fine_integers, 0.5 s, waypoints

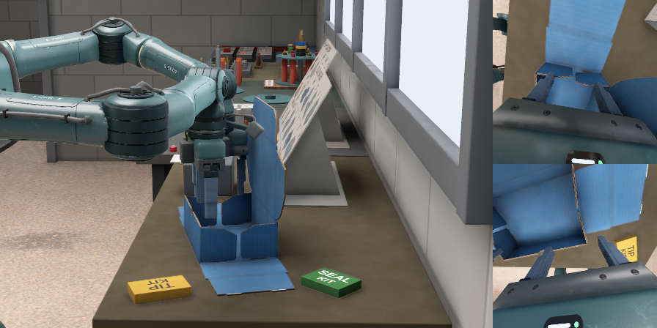R 468 -84 904, -1 1 -100, 0 -100 -1, 83. L 523 97 877, 2 0 -100, 100 -2 2, 74. Base. Camera 254 -1442 1305, 20 95 -23, 98 -21 0
46837,-8449,90433,-31303,31,114,8349,52290,9658,87667,22367,21898,163,7435,0,0,0

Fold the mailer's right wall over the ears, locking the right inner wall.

48363,-17267,90171,-31301,32,77,5088,52082,9708,85275,22465,21966,21,7499,3,9,1
